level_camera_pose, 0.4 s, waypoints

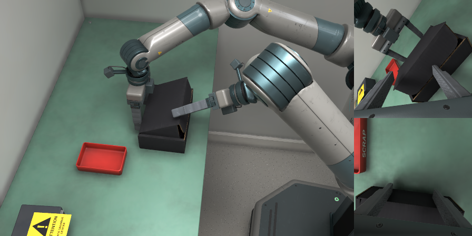R -118 990 799, -1 100 0, 14 0 99, 100. L 22 904 742, -84 54 11, 47 61 64, 96. Base. Camera 1029, 0 79 62, 100 0 0
R470748450499600500514500599100 L505726436416554511547561564096 B500500500

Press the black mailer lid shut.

R471747450500600500514500599100 L504731436435575509563547562095
